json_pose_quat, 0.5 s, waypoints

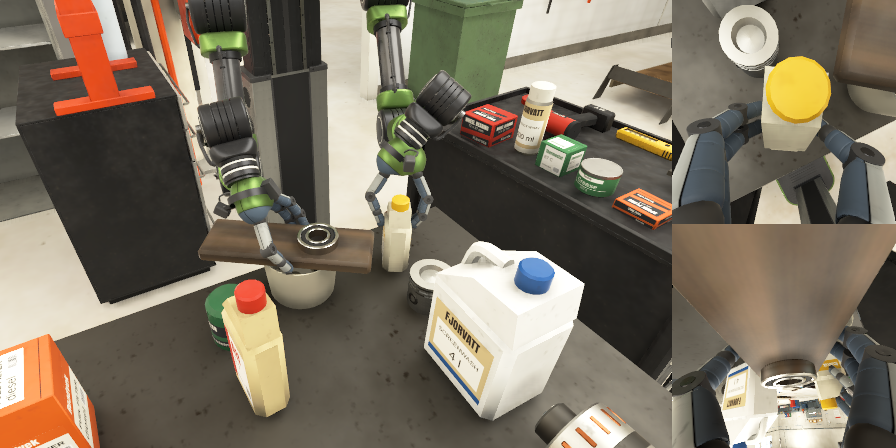R 591 -291 1091, 24 42 -87, -82 57 5, 94, tips 0 -53 145, 12 57 147, -12 57 146. L 615 -78 1085, 35 -21 -91, -52 -86 0, 45, tips 0 34 145, 12 -28 146, -12 -28 146. Camera 1165 -509 1601, -70 37 -61, 48 88 -1
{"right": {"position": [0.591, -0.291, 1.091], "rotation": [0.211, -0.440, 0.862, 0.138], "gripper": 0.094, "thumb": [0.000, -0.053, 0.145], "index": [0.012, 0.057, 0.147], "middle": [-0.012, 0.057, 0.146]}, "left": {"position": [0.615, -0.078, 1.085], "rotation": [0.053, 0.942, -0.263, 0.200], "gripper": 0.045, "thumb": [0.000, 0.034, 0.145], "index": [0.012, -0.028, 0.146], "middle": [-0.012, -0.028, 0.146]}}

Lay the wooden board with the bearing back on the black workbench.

{"right": {"position": [0.590, -0.291, 1.090], "rotation": [0.209, -0.440, 0.863, 0.138], "gripper": 0.079, "thumb": [0.000, -0.016, 0.140], "index": [0.012, 0.032, 0.148], "middle": [-0.012, 0.021, 0.144]}, "left": {"position": [0.615, -0.070, 1.087], "rotation": [0.028, 0.967, -0.150, 0.203], "gripper": 0.030, "thumb": [0.000, 0.023, 0.143], "index": [0.012, -0.020, 0.144], "middle": [-0.012, -0.019, 0.144]}}
